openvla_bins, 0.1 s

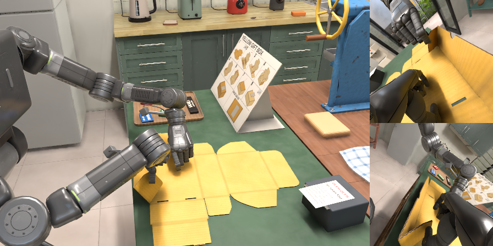R -95 143 1020, 3 77 63, -5 -63 77, 27, tips 16 18 106, 16 77 108, 6 44 74, -10 40 66, -22 39 60. L -28 141 1160, 4 87 48, -16 -47 87, 27, tips 16 -18 106, 16 -76 107, 6 -44 74, -10 -40 66, -21 -39 59. Base. Camera 688, -3 -87 -49

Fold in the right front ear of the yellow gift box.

128 127 127 128 128 128 72 128 128 128 128 128 128 128 128 128 128 128 128 128 128 128 128 128 128 128 128 128 83 128 128 128 128 128 128 128 128 128 128 128 128 128 128 128 128 128 128
